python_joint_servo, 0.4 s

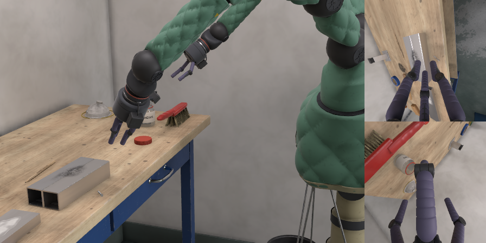R joints 10 21 38 78 81 25 85, 689 -138 202, 62 54 -57, -29 83 47, 102. L joints 40 26 17 80 28 33 36, 579 501 157, 50 -22 -84, -86 -26 -45, 24. Torso joints 357. Camera -55 1645 580, 35 -89 -28, -93 -36 -2
right.servo_j([0.180, 0.375, 0.668, 1.357, 1.405, 0.439, 1.487])
right.gripper.move(0.102)
left.servo_j([0.694, 0.456, 0.296, 1.390, 0.493, 0.582, 0.633])
left.gripper.move(0.024)
torso.move(0.357)

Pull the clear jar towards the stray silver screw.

right.servo_j([0.097, 0.821, 0.254, 1.288, 0.780, 0.294, 2.105])
left.servo_j([0.629, 0.800, 0.182, 1.067, 0.008, 0.719, 0.732])
